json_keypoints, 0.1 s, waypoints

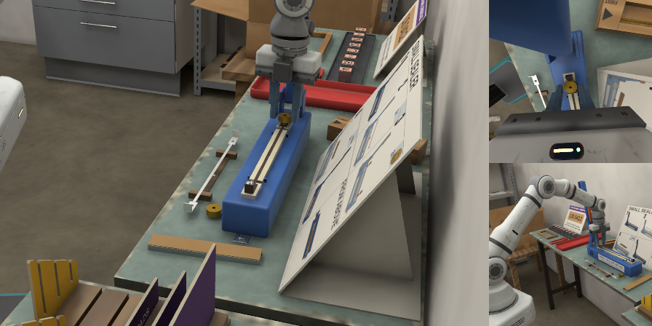R 702 -77 91, 0 1 -100, 91 -43 -1, 30. Base. Camera 506 -1198 592, 10 88 -47, 100 -9 4
{"arm": {"points": [702.5, -78.0, 210.9, 679.6, -66.8, 91.1, 724.6, -88.0, 90.8]}, "base": [0.0, 0.0, 0.000]}

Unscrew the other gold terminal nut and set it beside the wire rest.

{"arm": {"points": [700.0, -75.2, 210.8, 691.9, -56.5, 90.8, 707.9, -92.9, 90.7]}, "base": [-0.4, 0.0, 0.000]}
